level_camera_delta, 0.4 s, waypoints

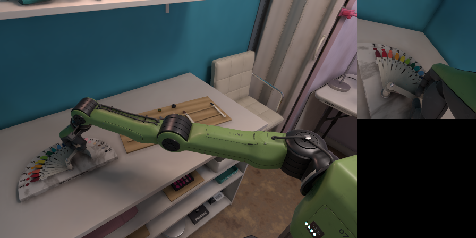R -355 605 525, 8 100 -1, -94 8 34, 0, tips 17 35 107, 19 55 107, 6 44 71, -10 40 63. Base. Camera 659, 3 64 77, 100 -4 0

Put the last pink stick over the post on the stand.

R498505501500501500501t500501499i500499500m500500501r500500500 B500500500
